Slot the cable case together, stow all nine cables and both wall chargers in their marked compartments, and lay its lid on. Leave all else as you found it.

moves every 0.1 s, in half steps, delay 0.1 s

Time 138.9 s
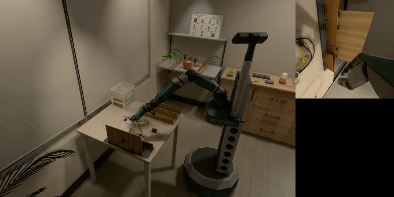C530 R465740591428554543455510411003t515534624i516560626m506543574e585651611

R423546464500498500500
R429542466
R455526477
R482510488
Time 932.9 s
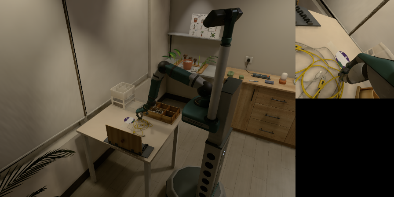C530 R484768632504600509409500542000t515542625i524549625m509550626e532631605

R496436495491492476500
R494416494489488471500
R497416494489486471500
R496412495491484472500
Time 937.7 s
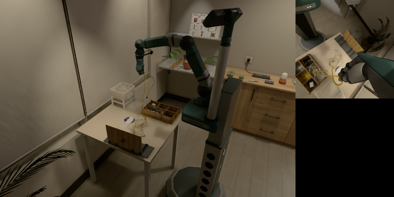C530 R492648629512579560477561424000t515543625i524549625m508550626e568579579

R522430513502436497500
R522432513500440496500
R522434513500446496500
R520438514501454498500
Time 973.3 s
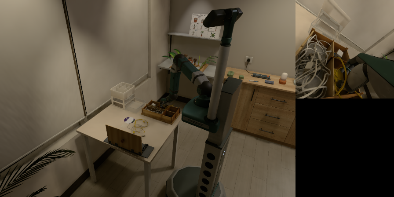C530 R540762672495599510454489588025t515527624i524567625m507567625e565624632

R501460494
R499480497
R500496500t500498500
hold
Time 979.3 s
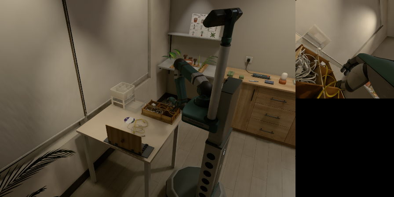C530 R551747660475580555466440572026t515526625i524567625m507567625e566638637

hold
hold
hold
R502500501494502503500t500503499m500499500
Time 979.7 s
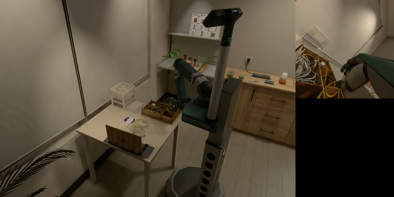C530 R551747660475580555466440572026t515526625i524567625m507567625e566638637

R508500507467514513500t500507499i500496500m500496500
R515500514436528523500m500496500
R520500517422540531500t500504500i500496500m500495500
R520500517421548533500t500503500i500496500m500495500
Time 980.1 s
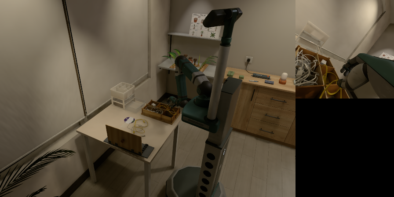C530 R553748661472588538478455587018t515532624i524564625m507564625e569629636

R518502517427554534500t500503500i500496500m500495500
R515502518433562535500t500503500i500496500m500495500
R513504517440568535500t500503500i500496500m500495500
R511504518445572535500t500503500i500496500m500495500
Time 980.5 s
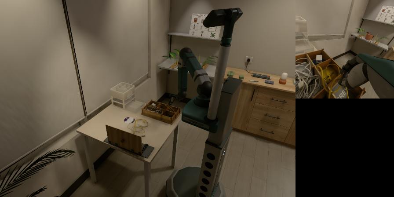C530 R555748663453588503526511596008t516535624i524559625m507557625e577612631

R506504522448574530500t500503500i500496500m500495500
R501504526448576525500t500499500i500495500m500495500
R492506530451574520500i500495500m500495500
R484508532455570513500i500495500m500495500
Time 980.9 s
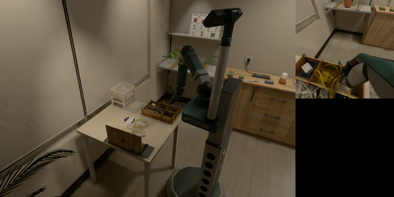C530 R555749667438578501559546566000t516538624i524555625m507552625e578609629

R477508535457568507500i500495499
R474506533460564502500i500496499m500499500
R469508526461562496500t500504499i499498499m499498499
R462512517463560492500t500509498i499498499m499496498
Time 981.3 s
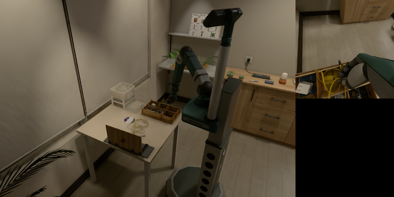C530 R549750675436576510577564509000t515536624i524548625m507547625e573613630

R457516510464558486500t501511497i499497499m499495497
R457518503467554481500
R456522500469550477500
R461526500473546475500
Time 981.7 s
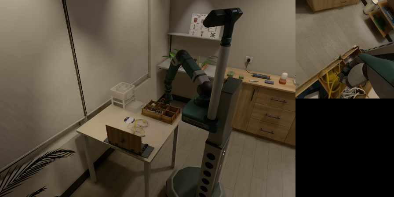C530 R542753677447584514577554467000t516540623i523548625m506546624e568620632

R474534501476538474500
R487540502477530475500
R495544504479524476500
R497544505481522477500
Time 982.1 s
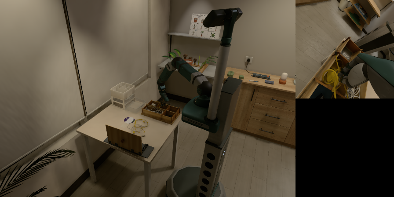C530 R537760677467594510571532438000t516540623i523548625m506546624e561636634

R500546504483520478500
R501544503484516479500
R502528501491510488500
hold
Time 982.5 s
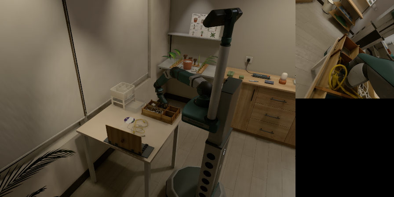C530 R537770677483599501565512425000t516540623i523548625m506545624e559658636

hold
R499500502500500500500
hold
hold
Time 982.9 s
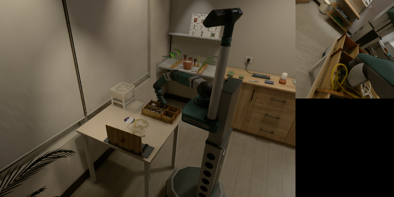C530 R537771677485599500564509423000t516540623i523548625m506545624e559662635

hold
Rt499494501
hold
Rt499494501i499497499
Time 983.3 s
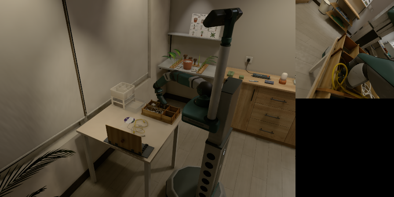C530 R537771677485599500564509423000t515537624i523547624m506544623e559662635

Rt499494500m500498499
Rt499494500
Rt498493501
Rt498492501
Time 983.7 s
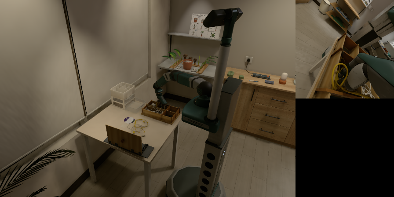C530 R537771677485599500564509424000t515532624i523545624m506542622e559662635

hold
hold
hold
Ri500503501m500503500
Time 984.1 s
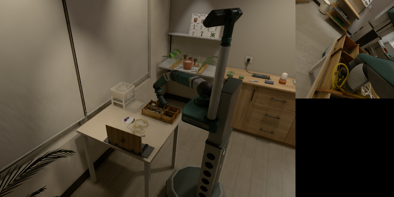C530 R537771677485599500564510424001t513527625i522545624m506542622e559662635

Rm499497498
Rm499495496
Ri500503501
Rm500495496
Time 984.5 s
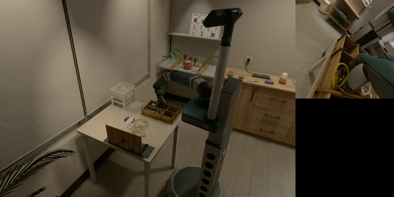C530 R537771677485599500564510424001t513527625i522548625m505538619e559662635

Ri500503501m500496497
Ri500503501m500497497
Rm500497497
Ri499503500
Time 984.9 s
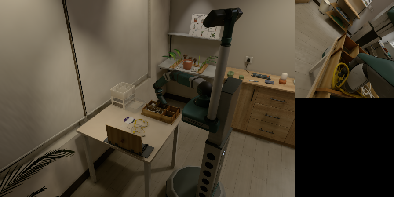C530 R537771677485599500564510424003t513526625i522551626m505536617e559662635

Ri500503501
Rm500498497
Ri500501500
Ri500503501
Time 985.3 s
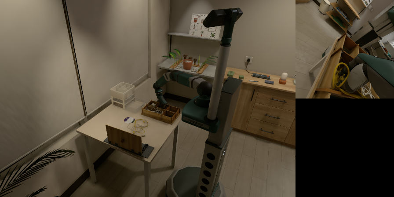C530 R537771677485599500564510424004t513525625i522554627m505535615e559662635

Ri500503501m500497497
Ri500501500
Ri500501500
Ri500503501m500498497
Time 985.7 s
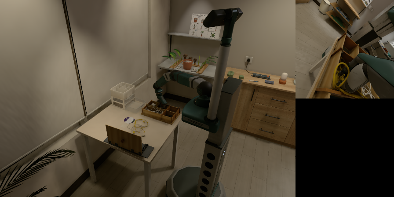C530 R537771677485599500564510424004t513525625i522555627m505534614e559662635

Ri500503501
Ri501503501m500498497
Ri501503501
Ri500503501m500498497
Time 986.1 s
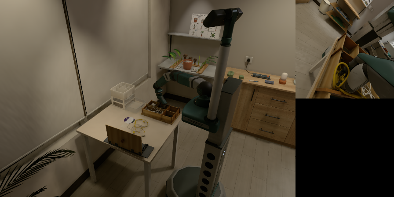C530 R537771677485599500564510424005t513525625i522558628m505533612e559662635

hold
Ri500503501m500498497
Rm500497497
hold
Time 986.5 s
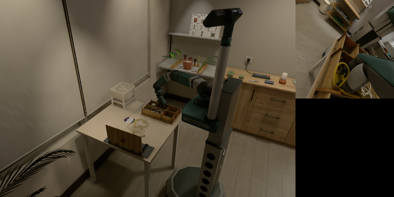C530 R537771677485599500564510424007t514525625i522560628m505533611e559662635

Ri500499500m500498497
hold
Ri500499500
Ri500502500m500498497
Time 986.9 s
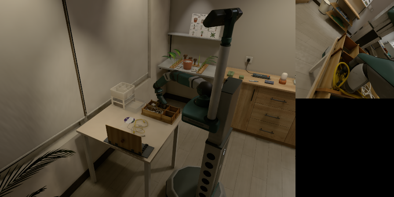C530 R537771677485599500564510424006t514525625i522560628m505532609e559662635

hold
Rm500498497
Ri500503501m500498497
Ri500503501
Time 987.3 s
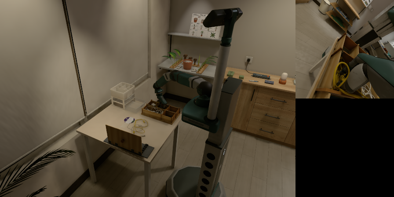C530 R537771677485599500564510424005t514525625i522559628m505532608e559662635

Rt501510500i502491498m501518518
Ri502486497
Rt501510500i501489497m502513513
Rt501509499m501501502
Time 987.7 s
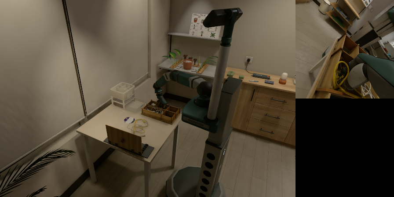C530 R537771677485599500564510424000t515534625i524548625m506548625e559662635

Rt500508499m500498500
Rt500507500
Rt500507500m500499500
Rt500508499
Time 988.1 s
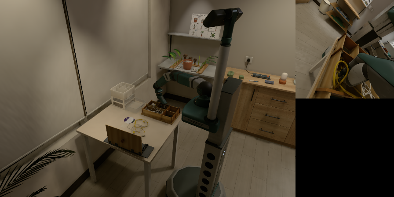C530 R537771677485599500564510424000t515539626i524548625m506548626e559662635

Rt500506498i499498499m500498499
Rt500509497i499496499m499496498
Rt501513496i498494498m499494497
Rt501514495m499493496
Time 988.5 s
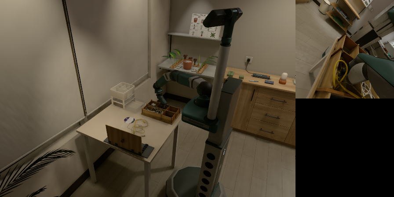C530 R537771677485599500564510424000t515540626i524547625m506548626e559662635

hold
hold
R500494500
R500488500
R500480500
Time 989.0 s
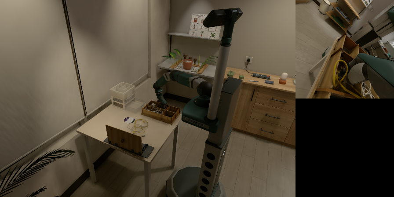C530 R537770677485599500564510424000t515541625i524548625m506546625e559661636

R501474498
R501462498
R500454500
R500448500
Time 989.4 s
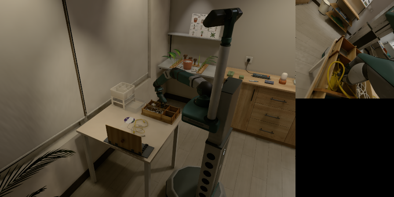C530 R537764677485599500564510424000t515541625i524548625m506546625e559653636

R500448500
R500464500
hold
Ri498494498
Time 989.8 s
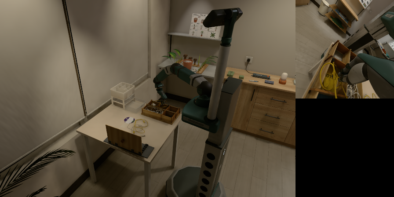C530 R537756677485599500564510424000t515541625i524548625m506546625e559647635

hold
hold
hold
hold
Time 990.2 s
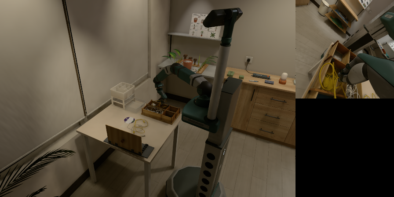C530 R537755677485599500564510424000t515540625i524547625m506545624e559647635

R502494501t501514495i498496498m500497498
R502490501t500507497i499502500m500504500
R500484500t500495499i500512502m501511501
R500482500t500488499i501517501m500519501
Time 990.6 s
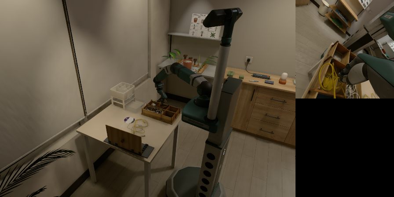C530 R537755677485599500564510423000t515540625i524546624m506545624e559646635

R500486500t501487500i501519501m500518501
R500494500i500513499
Rt500497500i500506499m500504500
hold
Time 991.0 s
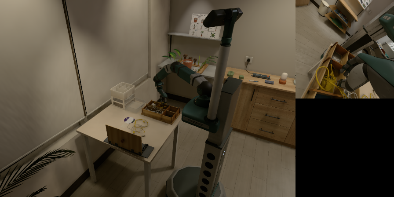C530 R537752677485599500564510423024t515527625i524566626m507566625e559644635

hold
hold
hold
hold
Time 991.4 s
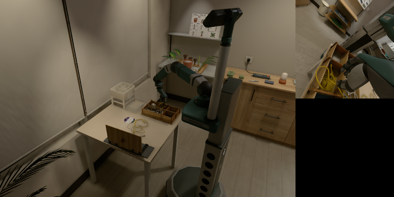C530 R537752677485599500564510423024t515527624i524566625m507566625e559644635

hold
hold
hold
hold
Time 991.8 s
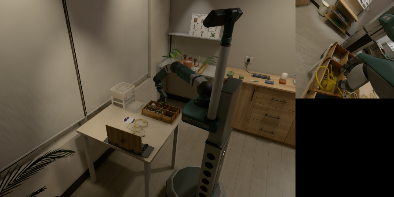C530 R537752677485599500564510423024t515527624i524566625m507566625e559644635

hold
hold
hold
hold
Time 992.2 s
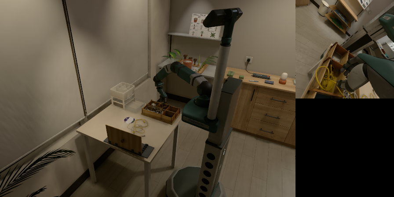C530 R537752677485599500564510423024t515527624i524566625m507566625e559644635

hold
hold
hold
hold
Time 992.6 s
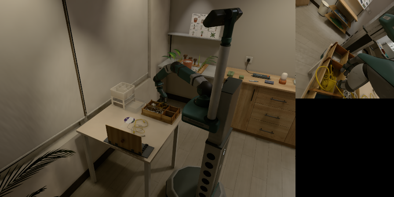C530 R537752677485599500564510423024t515527624i524566625m507566625e559644635

hold
hold
hold
hold
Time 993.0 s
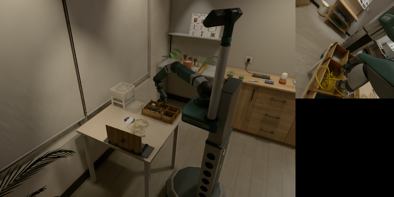C530 R537752677485599500564510423024t515527624i524566625m507566625e559644635

hold
hold
hold
R500494500
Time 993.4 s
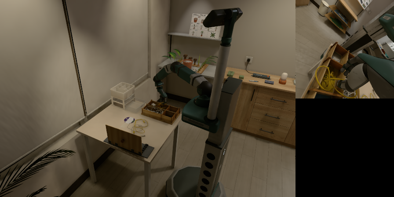C530 R537752677485599500564510423024t515527624i524566625m507566625e559644635

R500458500499498502500
R503422502500490507500
R518428506499462530500
R532456509497430549500
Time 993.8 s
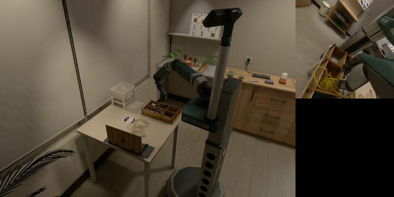C530 R537742678481598499567513427024t515527624i524566625m507566625e562632633

R538484510499410557500
R535496511503404555500
R531502511506400550500
R530502513509398544500
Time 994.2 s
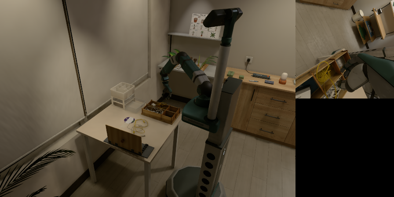C530 R544738679452584476587544478024t515527624i524566625m507566625e571620633

R527504513514396540500
R525504512517394535500
R522502510518392529500
R520500509519392523500
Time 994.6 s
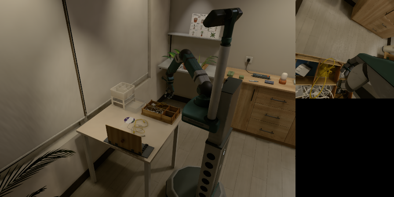C530 R550739681459575448564564543024t515527624i524566625m507566625e576617634

R519500507520392517500
R519500507522392513500
R518500506524390507500
R517500503524398502500
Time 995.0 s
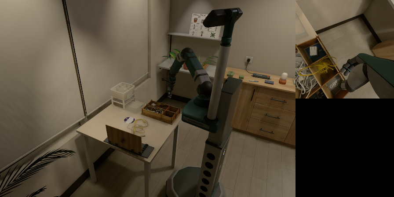C530 R555739682495581441506559581024t515527624i524566625m507566625e578614632

R512500500516434500500
hold
R500500500
hold
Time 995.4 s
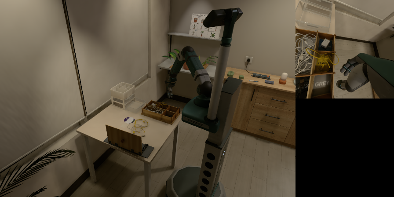C530 R558739683516586451473551582024t515527624i524566625m507566625e579612631

R497502501503500502500
R484510507524498507500
R471520518545494514500
R462526522558494520500
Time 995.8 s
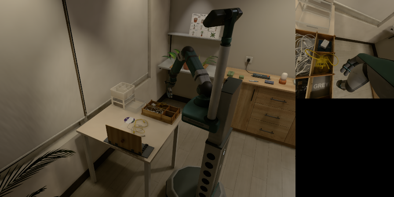C530 R557740684514589457472545585024t515527624i524566625m507566625e578611631

R465526521557496522500
R477516512538498515500
hold
hold
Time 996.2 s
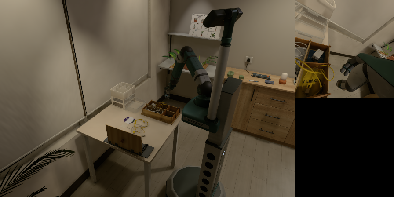C530 R550745689503600491465509593024t515527624i524566625m507566625e576612630

hold
R487518527504524516500t500506500i500496500m500496500
R475534550508544535500
R474548552508544535500t500505500i500496500m500496500
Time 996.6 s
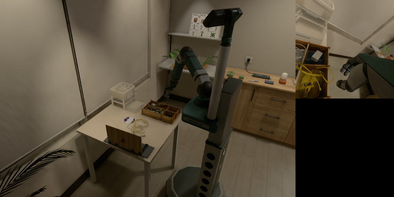C530 R548746691498600493470507595022t515529625i524565625m507565625e575613631

R483552537505530526500t500505500i500496500m500495500
R493552517t500504500i500496500
R499550506t500505500i500496500m500495500
R500540496505492496500t500505500i500496500m500495500
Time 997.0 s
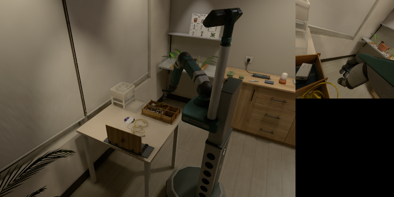C530 R544758699479598498492500600008t515536625i524559625m507559625e573628637

R502530485507482488500t500505500i500496500m500495500
R502508473513466478500t500505500i499495500m500495500
R502488464518454469500t500505500i499495500m500495500
R505478459519452467500t500505500i500495500m500495500
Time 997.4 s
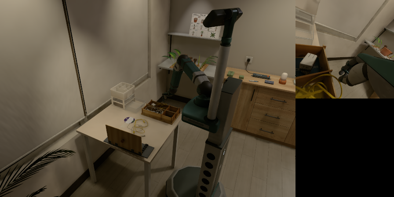C530 R544762696487599501479496598000t515541625i524555625m507553625e572630638

R508482458515458470500t500505500i500495500m500494500
R515490462503478483500i500494499
R520496465491500495500t500508498i499495499m499494498
R517500466487510502500t500513496i498494498m498493496
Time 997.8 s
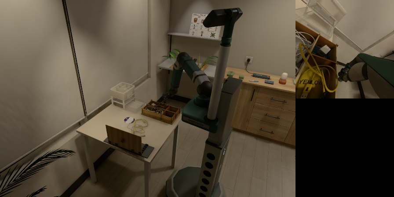C530 R548759688505599509453494588000t516541626i525550626m507550627e572623635

R506500469487508502500t501517494i497493497m498492495
R485500475493498500500m499492496
R467498481498490496500
R457498482500484496500t501515495
